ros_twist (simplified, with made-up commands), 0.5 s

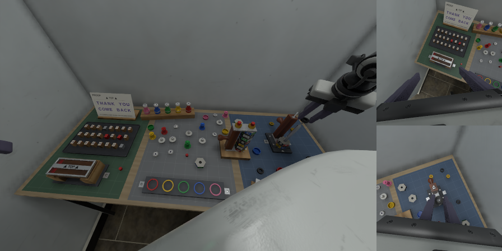R 265 -610 1011, 20 -32 -93, -86 -51 -1, 27. L 428 320 1138, 37 0 -93, 0 -100 0, 128. Base. Head -25 48. Camera 141 -33 1358, 61 -28 -74, -42 -91 0

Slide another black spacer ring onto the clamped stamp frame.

right_twist: {linear: {x: 0.001, y: 0.000, z: -0.076}, angular: {x: 0.00, y: 0.00, z: 0.00}}
right_gripper: {position: 0.000}
left_twist: {linear: {x: 0.000, y: 0.000, z: 0.000}, angular: {x: 0.00, y: 0.00, z: 0.00}}
left_gripper: {position: 0.128}
cmd_vel: {linear: {x: 0.000, y: 0.000}, angular: {z: 0.000}}
head: {pan: 0.00, tilt: 0.00}
